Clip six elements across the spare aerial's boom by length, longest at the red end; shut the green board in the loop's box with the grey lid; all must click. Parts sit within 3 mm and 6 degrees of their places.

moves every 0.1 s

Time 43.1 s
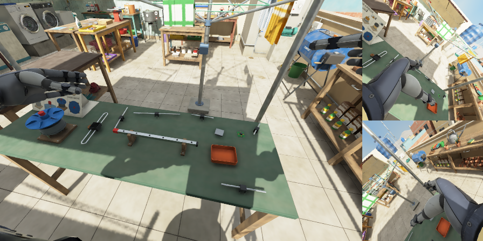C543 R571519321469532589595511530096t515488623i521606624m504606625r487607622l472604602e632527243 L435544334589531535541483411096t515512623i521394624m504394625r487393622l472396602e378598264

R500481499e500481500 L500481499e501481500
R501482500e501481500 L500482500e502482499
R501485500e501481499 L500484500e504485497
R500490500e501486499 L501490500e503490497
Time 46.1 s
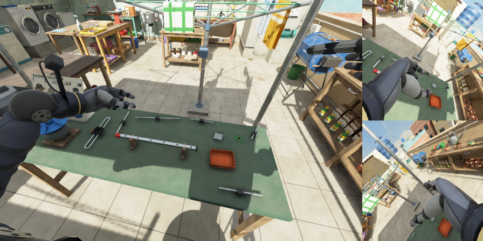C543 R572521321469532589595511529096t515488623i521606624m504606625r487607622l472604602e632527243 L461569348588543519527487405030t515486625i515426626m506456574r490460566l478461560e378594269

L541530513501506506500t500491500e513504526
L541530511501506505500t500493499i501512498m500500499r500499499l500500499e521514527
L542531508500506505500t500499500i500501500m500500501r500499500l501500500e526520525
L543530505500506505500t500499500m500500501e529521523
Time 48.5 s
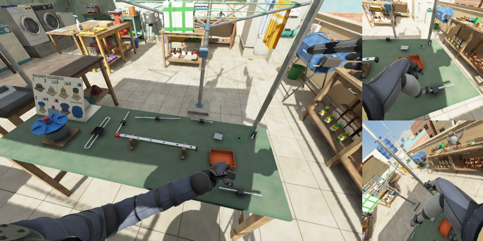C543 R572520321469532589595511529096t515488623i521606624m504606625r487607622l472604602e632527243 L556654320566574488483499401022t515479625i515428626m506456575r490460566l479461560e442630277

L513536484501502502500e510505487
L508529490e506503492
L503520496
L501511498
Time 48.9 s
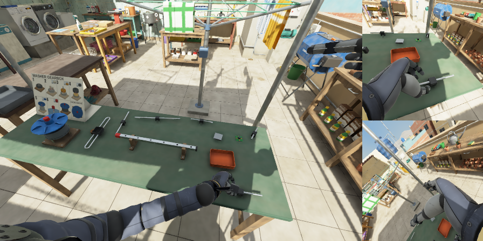C543 R572520321469532589595511530096t515488623i521606624m504606625r487607622l472604602e632527243 L559665316565575488482500402022t515479625i515428626m506456575r490460566l479461560e446631273

hold
L500501500
hold
hold
hold
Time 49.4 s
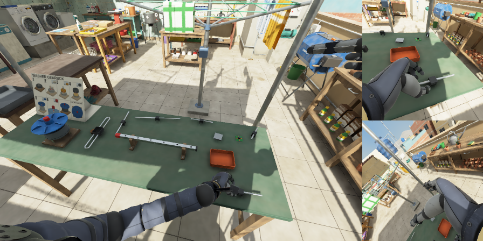C543 R572520321469532589595511530096t515488623i521606624m504606625r487607622l472604602e632527243 L559665316565575488482500402022t515479625i515428626m506456575r490460566l479461560e446632272

L511508499501501500500
L521516498t500494500i500505500
L522517497i500506500
L515513498t500494500i500506500
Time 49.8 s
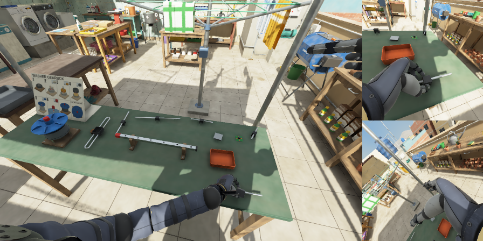C543 R572521321469532589595511529096t515488623i521606624m504606625r487607622l472604602e632527243 L566671315565575488481500402015t515474625i515432626m506457575r490460566l479461560e452632271

L507507499t500494500i500506500
Lt500492498i501509498m500500499r500500499l500500499
Lt501481494i502519494m500500497r500500497l500500498
Lt502475491i504525490l500500497
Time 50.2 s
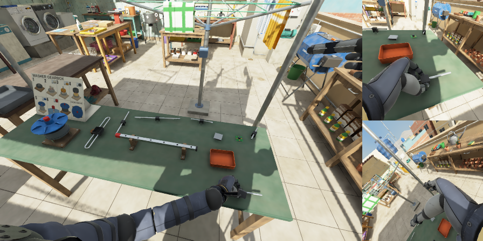C543 R572520321469532589595511530096t515488623i521606624m504606625r487607622l472604602e632527243 L567672315565575488481500402008t515470624i515436625m506456573r490460564l479461558e455632270

L500496500t502479493i503521492m500500497r500500497
L500490501i504520493m500500497r500500497l501500497
L498480503500498500500t502482494i503518494m500500497r500500497
L494471507500496500500t502484495i503516495m500500497r500500497l501499498e496498506
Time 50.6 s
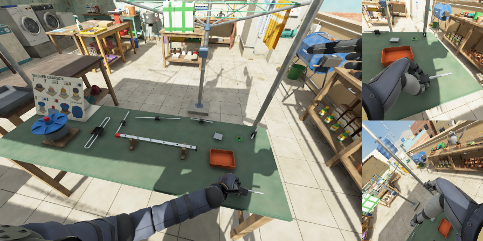C543 R572520321469532589595511530096t515488623i521606624m504606625r487607622l472604602e632527243 L567666316565575489483500401008t515470624i516436625m507456569r490460561l479461555e454632271

L489464515500493500500t501485496i501515495m500500497r500500497l500500498e495498507
L483462523500489500500t501487496i502514495m500500497l500500498e497498505
L478465528500486500500i502513496m500500497r500499498l500500498e498499502
L474470531500484500500t501488497i502512497m500500497l500499498e499500501
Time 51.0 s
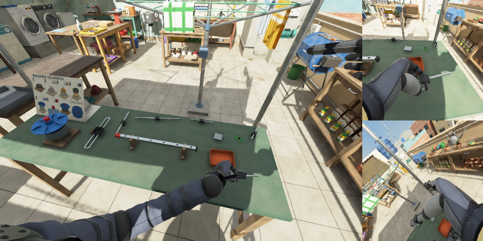C543 R572521321469532589595511530096t515488623i521606624m504606625r487607622l472604602e632527243 L559652327566575500500500400009t515470624i516436625m507456566r491460558l479460553e452631273

L471476533500482501500m500500497r499499498e499500501
L469480533500482500500t502487496i502514496m500499498r499499499l500499499
L468483533500482500500t501488497i501513496l500499499
L466486531500482500500t501490497i501511496m500499499r500498499e498500503
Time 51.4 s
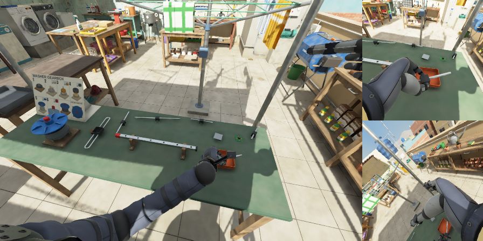C543 R572521321469532589595511530096t515488623i521606624m504606625r487607622l472604602e632527243 L545643341564575517526500403009t515470624i515436626m507455563r490458557l478459551e452631273

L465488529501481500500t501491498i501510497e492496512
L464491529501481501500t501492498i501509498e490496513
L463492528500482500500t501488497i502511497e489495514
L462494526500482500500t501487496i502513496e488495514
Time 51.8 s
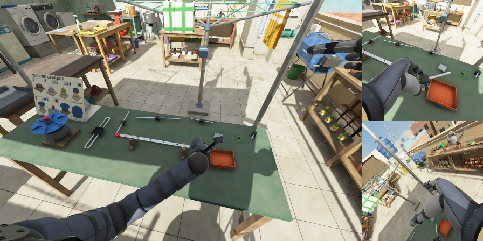C543 R572521321469532589595511530096t515488623i521606624m504606625r487607622l472604602e632527243 L529639354557575534551500414010t515470624i515436626m507455562r490457556l478459551e448629278

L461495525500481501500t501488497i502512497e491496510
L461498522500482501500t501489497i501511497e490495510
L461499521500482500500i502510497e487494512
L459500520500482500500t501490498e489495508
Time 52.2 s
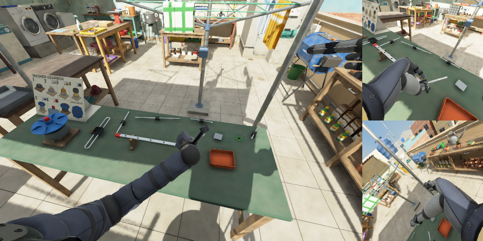C543 R572521321469532589595511530096t515488623i521606624m504606625r487607622l472604602e632527243 L512638364546575548572500431000t516463623i516444624m507455562r490457556l478459551e443627283

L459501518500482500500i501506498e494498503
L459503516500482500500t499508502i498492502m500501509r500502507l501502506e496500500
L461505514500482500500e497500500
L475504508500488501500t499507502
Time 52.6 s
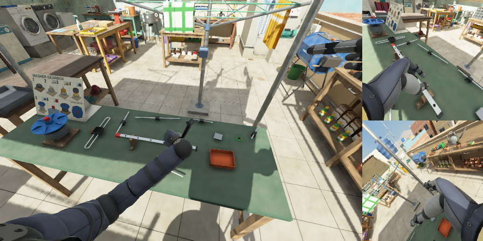C543 R572521321469532589595511530096t515488623i521606624m504606625r487607622l472604602e632527243 L495640371532575558587500451006t515468624i515438625m507456570r490459562l479461556e440627283

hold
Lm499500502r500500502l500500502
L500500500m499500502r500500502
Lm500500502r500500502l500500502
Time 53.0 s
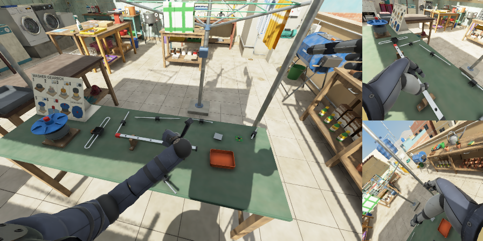C543 R572521321469532589595511530096t515488623i521606624m504606625r487607622l472604602e632527243 L494640371531575558588501452007t515469625i515437625m506456573r490459564l479461558e440627284

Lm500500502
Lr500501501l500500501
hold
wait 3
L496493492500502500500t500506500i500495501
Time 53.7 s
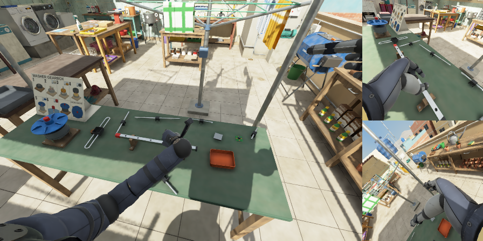C543 R572521321469532589595511530096t515488623i521606624m504606625r487607622l472604602e632527243 L494640371531575558588501452007t515469625i515437625m506456574r490460566l478461559e440627283

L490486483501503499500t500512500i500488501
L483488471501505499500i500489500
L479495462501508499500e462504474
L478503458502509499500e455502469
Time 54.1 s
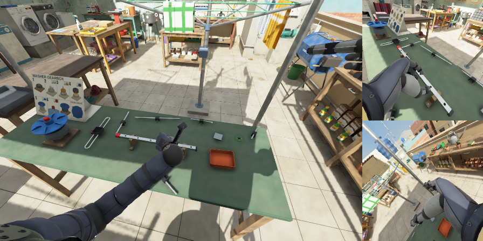C543 R572521321469532589595511530096t515488623i521606624m504606625r487607622l472604602e632527243 L488636360536574557584500446024t515480625i515426625m506456574r490460566l479461559e429628276

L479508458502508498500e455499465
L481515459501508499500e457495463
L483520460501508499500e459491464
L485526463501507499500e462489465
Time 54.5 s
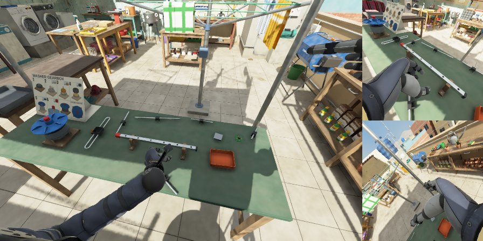C543 R572521321469532589595511530096t515488623i521606624m504606625r487607622l472604602e632527243 L480642342544572553577500436025t515481625i515425625m506456574r490460566l479461559e411627261

L487530467501506499500e468487468
L489536473501505499500e476488473
L492540478500504499500e484491478
L495538486e493496485
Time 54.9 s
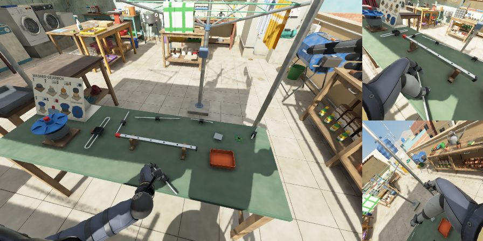C543 R572521321469532589595511530096t515488623i521606624m504606625r487607622l472604602e632527243 L476656330549571551572500430025t515481625i515425625m506456574r490460566l479461559e400622249

L497532492500501500500e499499491
L499523497e501501496
L499514499
L500506500
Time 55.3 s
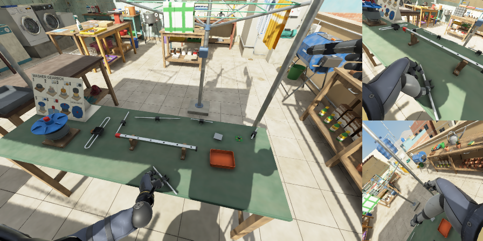C543 R572521321469532589595511530096t515488623i521606624m504606625r487607622l472604602e632527243 L475667328550571550571500430025t515481625i515425625m506456574r490460566l479461559e400622247

L500502500500500500500
hold
hold
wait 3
L499495497500502500500
